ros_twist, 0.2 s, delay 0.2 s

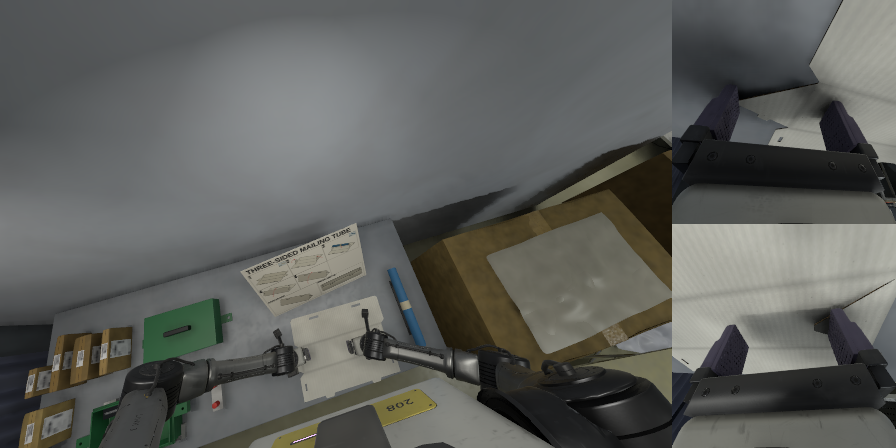R 98 -85 28, 0 15 -99, -1 -99 -15, 94. L 105 178 18, -17 -1 -99, 9 -100 0, 94. Base. Camera 215 -15 1000, 36 -10 -93, -27 -96 0

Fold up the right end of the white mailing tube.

right_twist: {linear: {x: -0.002, y: 0.003, z: -0.001}, angular: {x: 0.00, y: 0.00, z: 0.00}}
right_gripper: {position: 0.094}
left_twist: {linear: {x: -0.020, y: -0.005, z: 0.022}, angular: {x: -0.17, y: 0.31, z: -0.47}}
left_gripper: {position: 0.094}
cmd_vel: {linear: {x: 0.000, y: 0.000}, angular: {z: 0.00}}
